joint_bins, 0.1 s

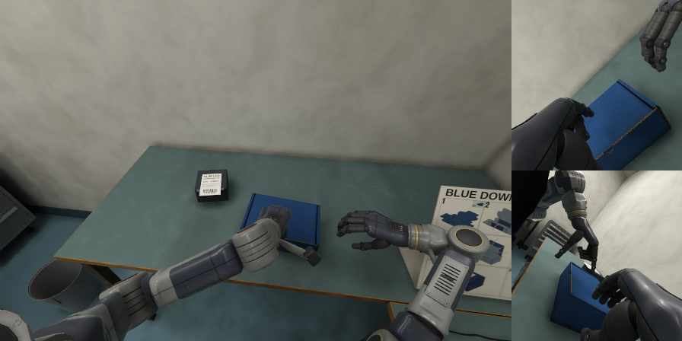R joints 17 26 23 81 68 -115 -81, 460 -216 113, 18 56 -81, 25 77 59, 45, tips 15 17 125, 21 76 126, 4 76 125, -12 77 121, -27 79 109. L joints 20 36 -75 111 -1 -84 49, 457 -25 118, 21 -6 -97, -94 26 -22, 72, tips 15 12 123, 15 -106 124, 6 -44 82, -10 -41 75, -21 -37 77. Torso joints 577. Base. Camera 117 9 646, 75 8 -66, 11 -99 0

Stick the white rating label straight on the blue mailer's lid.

128 128 128 128 128 128 128 119 128 128 128 128 128 128 128 128 128 128 128 128 128 128 128 128 128 128 128 128 128 128 189 128 128 128 128 128 128 127 128 126 128 128 128 128 128 127 128 128 128 128
